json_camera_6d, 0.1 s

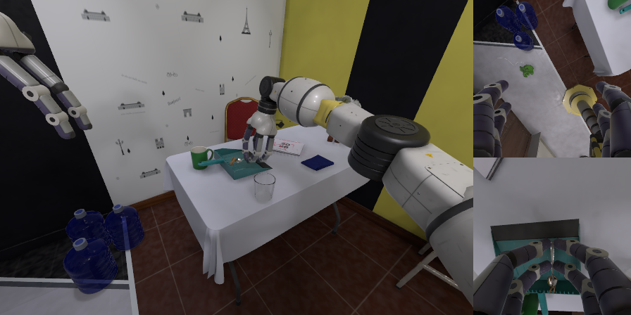R 83 0 930, -19 85 49, 38 52 -76, 3, tips 30 -14 234, 29 15 234, -29 13 234, -29 -13 234. L -495 -73 433, 0 88 47, 100 -2 3, 202, tips 29 117 235, 29 -117 235, -29 -117 235, -29 117 235. Camera 483, 0 -88 -47
{"right": {"position": [0.083, 0.000, 0.930], "rotation": [0.904, -0.037, 0.427, 0.381, 0.523, -0.762], "gripper": 0.003, "thumb": [0.030, -0.014, 0.234], "index": [0.029, 0.015, 0.234], "middle": [-0.029, 0.013, 0.234], "ring": [-0.029, -0.013, 0.234]}, "left": {"position": [-0.495, -0.073, 0.433], "rotation": [-0.034, -0.466, 0.884, 0.999, -0.015, 0.030], "gripper": 0.202, "thumb": [0.029, 0.117, 0.235], "index": [0.029, -0.117, 0.235], "middle": [-0.029, -0.117, 0.235], "ring": [-0.029, 0.117, 0.235]}}

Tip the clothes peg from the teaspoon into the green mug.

{"right": {"position": [0.083, -0.006, 0.929], "rotation": [0.906, -0.171, 0.388, 0.418, 0.505, -0.755], "gripper": 0.000, "thumb": [0.029, -0.002, 0.229], "index": [0.029, -0.005, 0.226], "middle": [-0.029, -0.002, 0.228], "ring": [-0.029, 0.002, 0.228]}, "left": {"position": [-0.496, -0.073, 0.433], "rotation": [-0.034, -0.467, 0.884, 0.999, -0.016, 0.030], "gripper": 0.202, "thumb": [0.029, 0.117, 0.235], "index": [0.029, -0.117, 0.235], "middle": [-0.029, -0.117, 0.235], "ring": [-0.029, 0.117, 0.235]}}
